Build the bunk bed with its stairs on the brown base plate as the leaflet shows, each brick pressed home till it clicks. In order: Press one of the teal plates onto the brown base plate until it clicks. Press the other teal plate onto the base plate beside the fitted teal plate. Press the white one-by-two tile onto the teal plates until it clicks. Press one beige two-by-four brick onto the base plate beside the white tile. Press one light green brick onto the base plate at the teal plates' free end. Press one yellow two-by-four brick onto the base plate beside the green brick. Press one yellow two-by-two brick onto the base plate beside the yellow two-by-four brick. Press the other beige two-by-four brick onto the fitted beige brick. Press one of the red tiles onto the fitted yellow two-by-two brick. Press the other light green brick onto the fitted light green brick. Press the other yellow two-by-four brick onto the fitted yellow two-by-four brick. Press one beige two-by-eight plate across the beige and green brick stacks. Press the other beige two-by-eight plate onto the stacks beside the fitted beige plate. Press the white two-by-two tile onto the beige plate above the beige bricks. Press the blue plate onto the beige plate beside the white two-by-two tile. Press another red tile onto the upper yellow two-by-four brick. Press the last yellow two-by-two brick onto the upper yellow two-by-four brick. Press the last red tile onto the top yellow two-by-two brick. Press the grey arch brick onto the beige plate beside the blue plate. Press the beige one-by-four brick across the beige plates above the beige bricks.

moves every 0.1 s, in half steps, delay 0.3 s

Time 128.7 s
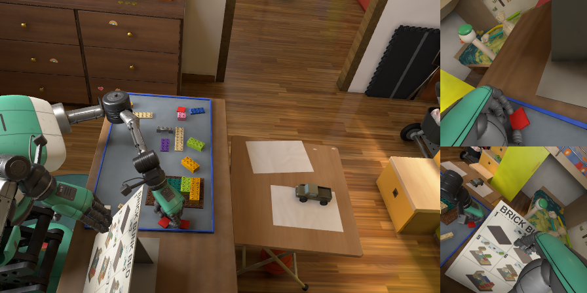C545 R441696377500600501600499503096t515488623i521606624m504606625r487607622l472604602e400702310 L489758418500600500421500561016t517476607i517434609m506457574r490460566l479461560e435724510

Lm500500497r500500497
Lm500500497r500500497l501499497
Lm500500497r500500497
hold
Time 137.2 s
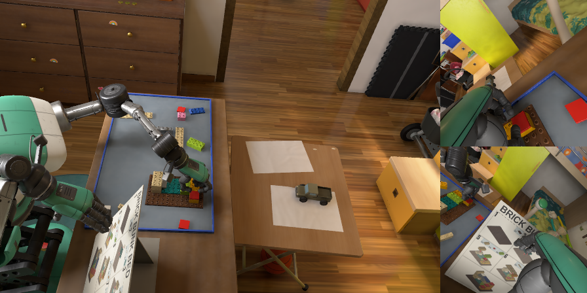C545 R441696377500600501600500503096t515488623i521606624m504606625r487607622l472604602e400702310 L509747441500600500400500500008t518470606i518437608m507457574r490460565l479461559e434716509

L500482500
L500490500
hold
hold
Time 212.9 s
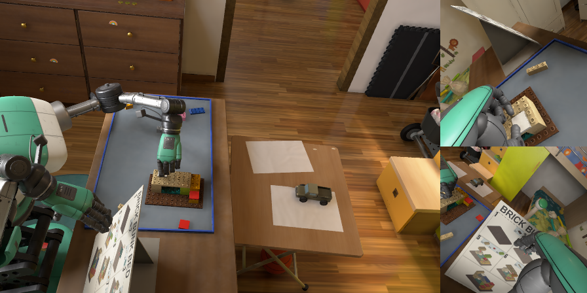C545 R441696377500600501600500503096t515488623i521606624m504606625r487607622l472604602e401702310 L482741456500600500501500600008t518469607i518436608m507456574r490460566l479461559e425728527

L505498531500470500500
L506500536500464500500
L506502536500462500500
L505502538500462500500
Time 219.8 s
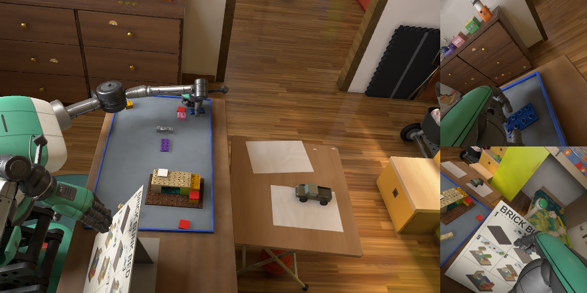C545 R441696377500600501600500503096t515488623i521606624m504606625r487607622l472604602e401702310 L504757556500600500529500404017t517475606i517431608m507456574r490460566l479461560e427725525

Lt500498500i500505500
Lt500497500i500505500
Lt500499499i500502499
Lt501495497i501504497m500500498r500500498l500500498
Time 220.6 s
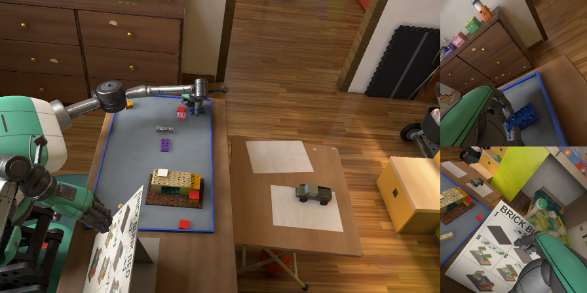C545 R441696377500600501600500503096t515488623i521606624m504606625r487607622l472604602e401702310 L504757556500600500529500404010t518472607i518437608m507456573r490460565l478461558e427724525

L500492500t500492496m500500497r500500497l500500498
L500484500m500500497r500500497l500500498
L498478499
L498484499i501510494m500500497r500499497l500499498
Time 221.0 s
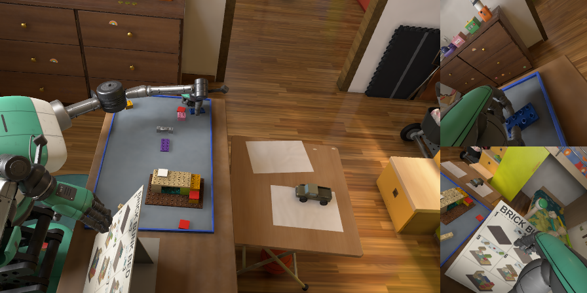C545 R441696377500600501600500503096t515488623i521606624m504606625r487607622l472604602e401702310 L504756556500600500529500404010t518472607i518437609m507456569r490460561l479460555e427724525

hold
hold
Lm500499498r499499499l500499499
L498500499
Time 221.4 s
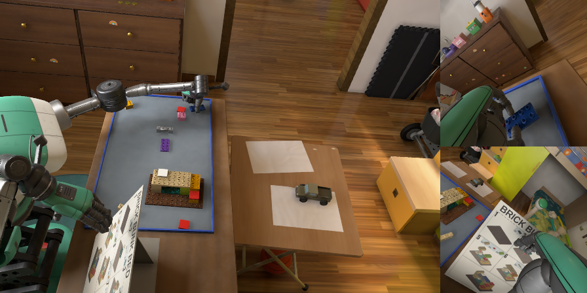C545 R441696376500600501600499503096t515488623i521606624m504606625r487607622l472604602e401702310 L504753556500600500529500404010t518472607i518437609m507456565r491459558l479459553e427723524

L499494495500504500500
L498486487500512500500r500499499l500500499
L497484477500522500500
L498484468500530500500
L499486464500536500500e467492531
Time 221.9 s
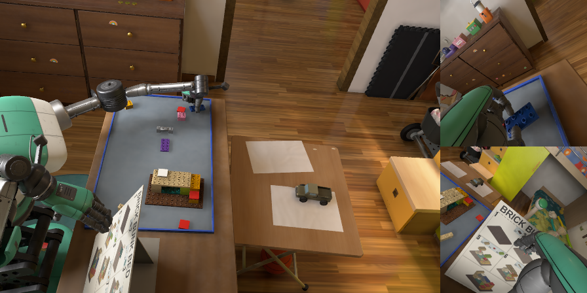C545 R441696377500600501600500503096t515488623i521606624m504606625r487607622l472604602e401702310 L504752555500600500528500404011t518472607i518437609m507455563r490458557l478458552e427723524

L498488461500538500500
L495490462500540500500
L498490461500540500500
L498490461500538500500
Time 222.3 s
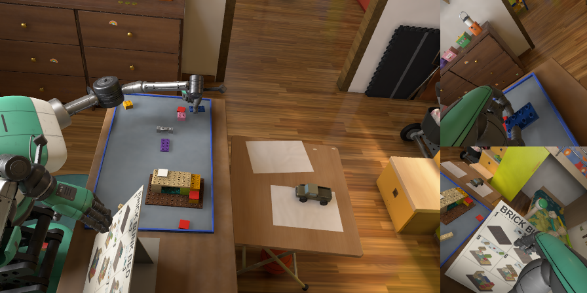C545 R441696377500600501600500503096t515488623i521606624m504606625r487607622l472604602e401702310 L504749549500600500509500400011t518472607i518437609m507455563r490458556l478458551e422722530

L498492461498538499500
L498494461497540501500
L498494461499540502500
L498494461500538500500
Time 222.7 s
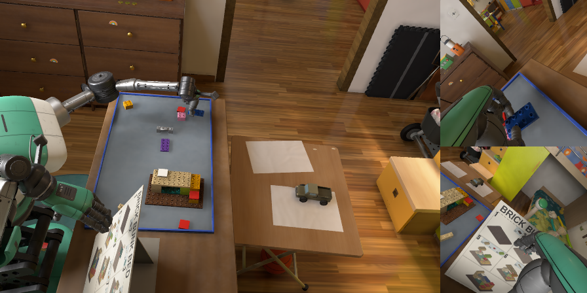C545 R441696377500600501600500503096t515488623i521606624m504606625r487607622l472604602e401702310 L503746542500600501481501402011t518472607i518437609m507455563r490458556l478458551e417722535

L498494461500538500500
L497494463498538499500e484492511
L498494461498540499500
L496494460500540500500
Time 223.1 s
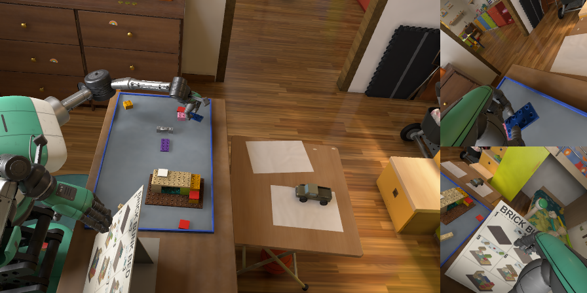C545 R441696377500600501600500503096t515488623i521606624m504606625r487607622l472604602e401702310 L502745534500600501457501410011t518472607i518437609m507455563r490458556l478458551e413723539

L496496460500540500500
L498496461498538499500
L500496462498538499500
L498496461500538500500t499492496i502511494r500499500
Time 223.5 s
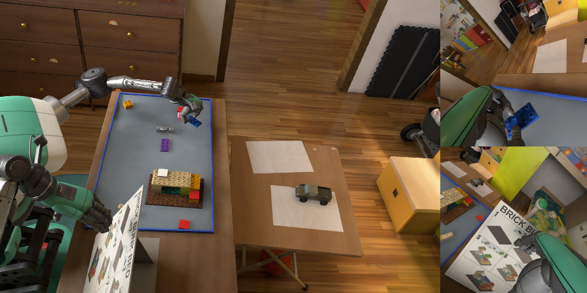C545 R441696377500600501600500503096t515488623i521606624m504606625r487607622l472604602e401702310 L502743525501600501431501428011t518472607i518437609m507455563r490458556l478458551e409723541

L497496463500538500500
L498496461499540502500
L498496461497540501500
L499496460498540499500e497492501
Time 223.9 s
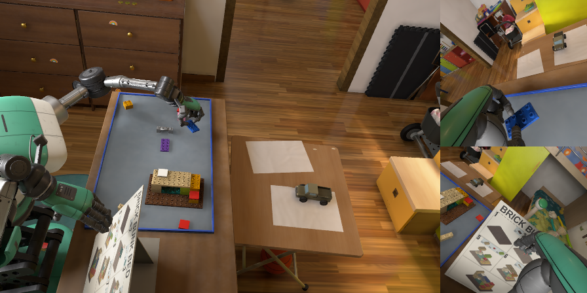C545 R441696377500600501600500503096t515488623i521606624m504606625r487607622l472604602e401702310 L501742517501600501414501449011t518472607i518437609m507455563r490458556l478458551e407724543

L498496461498538499500
L497496463500538500500
L497498463500538500500
L500498462498540499500
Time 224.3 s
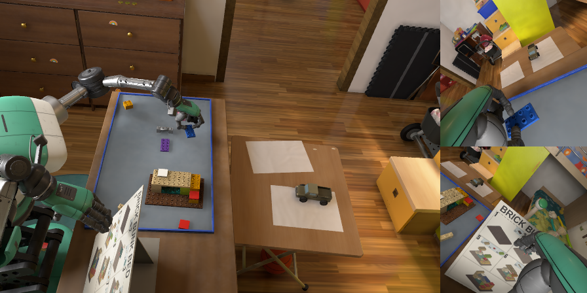C545 R441696377500600501600500503096t515488623i521606624m504606625r487607622l472604602e401702310 L500741509501600500403501476011t517472607i518437609m507455563r490457556l478458551e406724544

L498496461498540499500
L498498461500538500500
L499498460500538500500
L498498461499538502500
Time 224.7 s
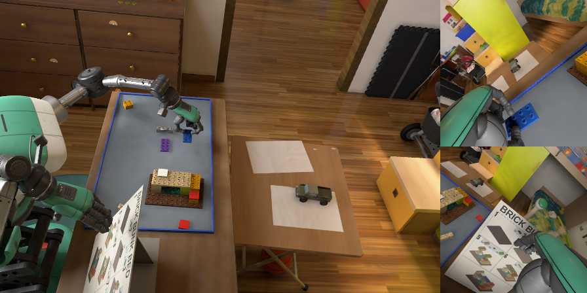C545 R441696377500600501600500503096t515488623i521606624m504606625r487607622l472604602e400702310 L500739501501600500400501504011t517472607i518437609m507455563r490457556l478458551e406724544

L498498461497540501500
L498498461498540499500
L498498461498538499500e516494489
L498498461500538500500
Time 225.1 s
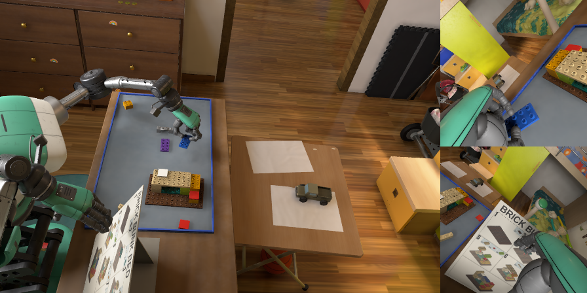C545 R441696376500600501600500503096t515488623i521606624m504606625r487607622l472604602e400702310 L499739493501600500405501531011t517472607i518437609m507455563r490457556l478458551e409725542

L500498462500538500500
L500500462500540500500
L497500463497540501500
L498498461497538501500
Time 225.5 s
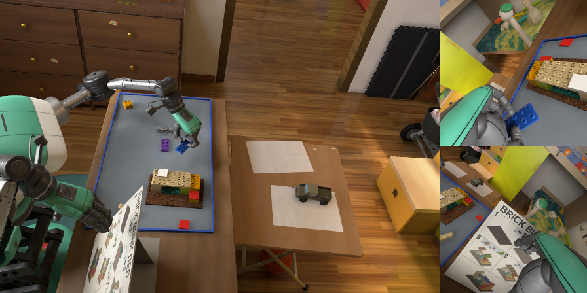C545 R441696377500600501600500503096t515488623i521606624m504606625r487607622l472604602e400702310 L498738485501600499417501556011t517472607i518437609m507455563r490457556l478458551e412725540

L498498461500538500500
L498500461500538500500
L498500461500538500500
L498500461500538500500
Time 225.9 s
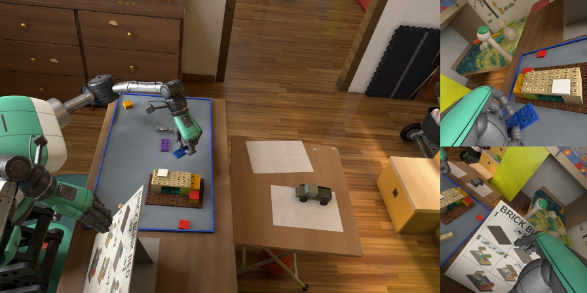C545 R441696377500600501600500503096t515488623i521606624m504606625r487607622l472604602e400702310 L498737477500600499436501577011t517472607i518437609m507455563r490457556l478458551e417726535

L498500461500540500500e531488465
L498500461499540502500
L500500462499538502500
L500502462498538499500
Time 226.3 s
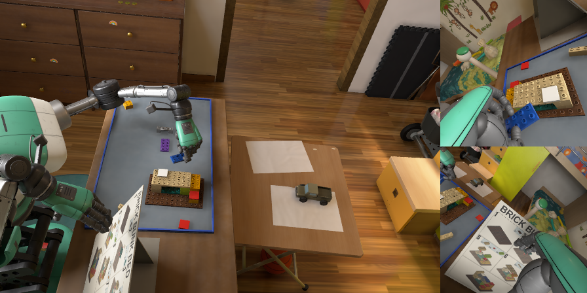C545 R441696377500600501600500503096t515488623i521606624m504606625r487607622l472604602e400702310 L497737469500600499460501592011t517472607i518437609m507455563r490457556l478458551e424726529

L499504464498536499500
L498508468500532500500
L498510476500524500500
L498514487500514500500
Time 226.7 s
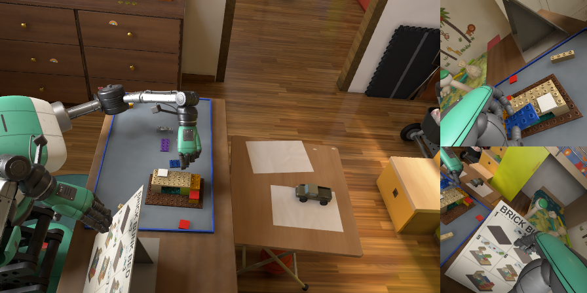C545 R441696377500600501600500503096t515488623i521606624m504606625r487607622l472604602e400702310 L497737462499600499484501599011t517472607i518437609m507455563r490457556l478458551e430725521

L498516496
L499516502
L499510502
hold
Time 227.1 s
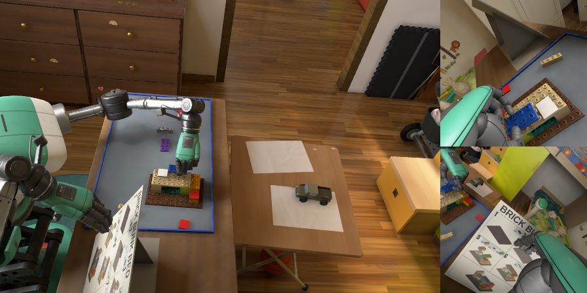C545 R441696376500600501600500503096t515488623i521606624m504606625r487607622l472604602e400702310 L496739456499600499505502600011t517472607i518437609m507455563r490457556l478458551e433725514

L498502499
hold
hold
L498506499503496499500
L497512498503492499500
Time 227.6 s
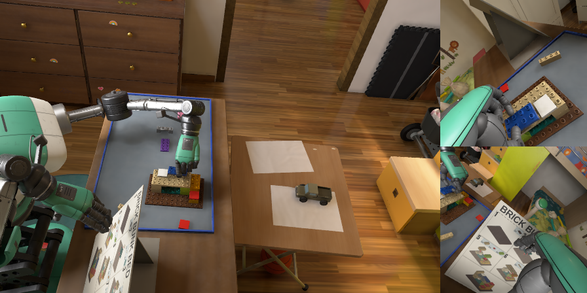C545 R441696377500600501600500503096t515488623i521606624m504606625r487607622l472604602e400702310 L496741456499600499505501600011t517472607i518437609m507455563r490457556l478458551e433726515

L498514499
L500512500500496500500
L497508501
L494506499
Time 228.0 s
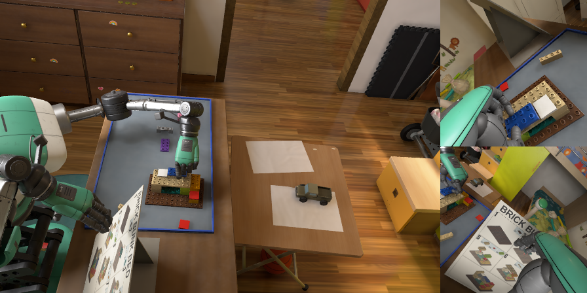C545 R441696376500600501600500503096t515488623i521606624m504606625r487607622l472604602e400702310 L496742456499600500502500600011t517472607i518437609m507455563r490457556l478458551e432727516

L494506499
hold
L500506500
L502506501
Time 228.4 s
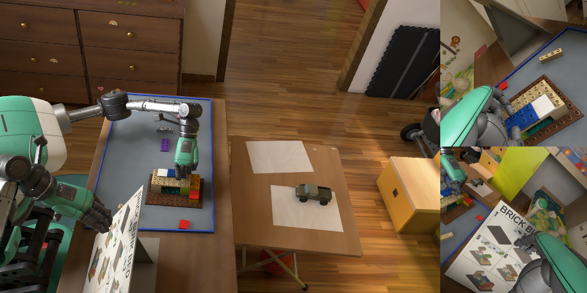C545 R441696377500600501600500503096t515488623i521606624m504606625r487607622l472604602e400702310 L495743456499600500501500600011t517472607i518437609m507455563r490457556l478458551e432728517

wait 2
L502504501t500496498i501506497
Lt500500501i500501500
Lt500501500i500499500
L502502501t500502500i500498500
L500494500t500503500i500497500
L498486499t500496499i500501499m500501512r500503510l501503509e502480497
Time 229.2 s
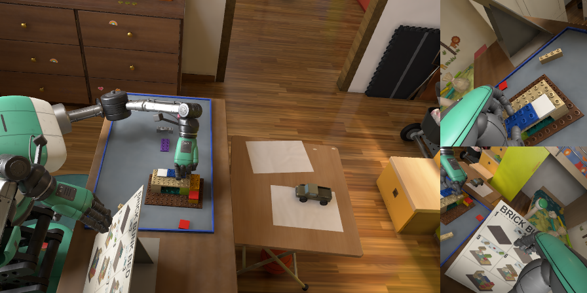C545 R441696376500600501600500503096t515488623i521606624m504606625r487607622l472604602e400702310 L495743456499600500501500600011t517472607i518437608m507455563r490457556l478458551e432728517

L489488498t501494499i500501499
L483494501501500498500
L486500501t500497500
hold
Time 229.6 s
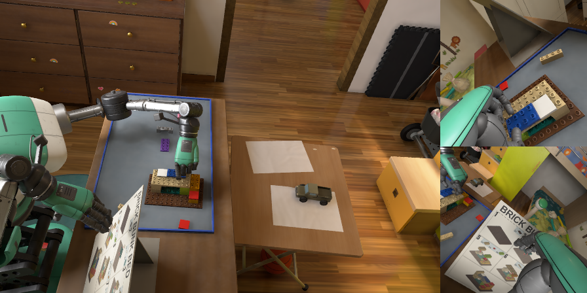C545 R441696377500600501600500503096t515488623i521606624m504606625r487607622l472604602e401702310 L496742456499600500501500600013t517473607i518435608m507456566r490458558l478460553e432727517

Lt500499500
Lt500498499
hold
Lt500498500
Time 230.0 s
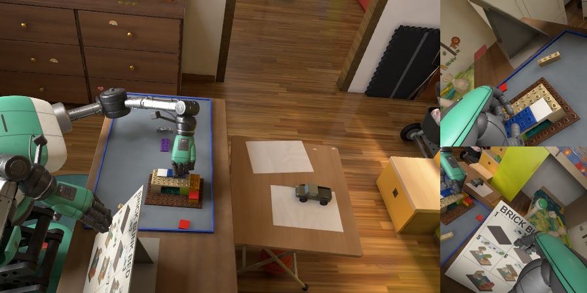C545 R441696377500600501600500503096t515488623i521606624m504606625r487607622l472604602e401702310 L493741456500600500501500600006t518467607i518436608m507456575r490460566l479461560e431727519

Lt500498500
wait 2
Lt500499500
hold
Lt500502499i500502499m500500499
Lt500496497i501507497m500500497r500500498l500499498
Lt500499500i501504500m499500500r500500501l500499500
Li500503501r500500501
Lt500500502i500503502m500500502r500500501l500500501
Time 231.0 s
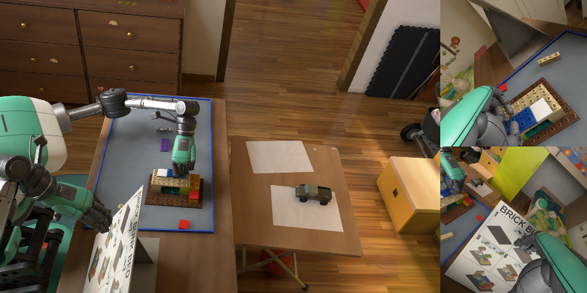C545 R441696377500600501600500503096t515488623i521606624m504606625r487607622l472604602e401702310 L493741456500600500501500600003t518464606i518436607m507456574r490460566l479461560e431727519

Li500504501
Lt500499500i501505500
Lt500497500i501505500
Lt500497500i501505500
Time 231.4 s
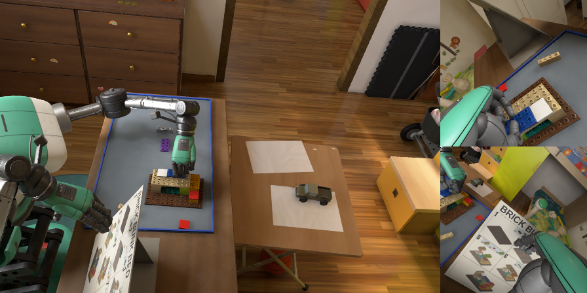C545 R441696377500600501600500503096t515488623i521606624m504606625r487607622l472604602e401702310 L493741456500600500501500600000t518462606i518440607m506456574r490460566l479460559e431727519

Lt500497500
L500504500498500499500t500499499i500502499
L499514502491498499500t500496497i500505497m500500497r500500497l501500497
L499524502484498500500t500498498i500503498
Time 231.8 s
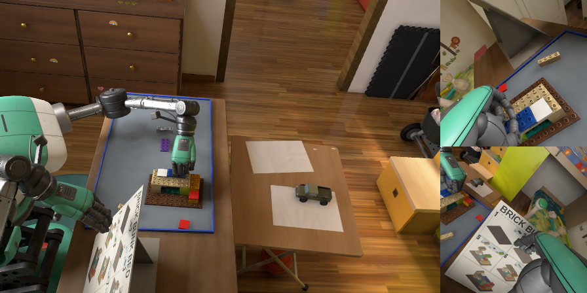C545 R441696377500600501600500503096t515488623i521606624m504606625r487607622l472604602e401702310 L493741456500600500501500600000t518460606i519447608m506456575r490460566l478461560e431727519

L499530502m500500497r500500497
L500532504496500500500m500500497r500500497l500500498
L501540503t501492496i501508496m500500497r500499498
L501542503t503485492i503513492m500500497r500499498l500499498
